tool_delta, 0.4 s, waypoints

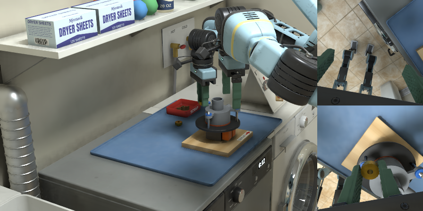R 121 613 1659, -1 100 0, -31 -1 95, 27. L 174 488 1344, 0 100 0, -10 0 100, 110. Base. Camera 794, -2 35 94, 100 5 0

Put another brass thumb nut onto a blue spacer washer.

R494486498501500465473 L500500500 B500500500
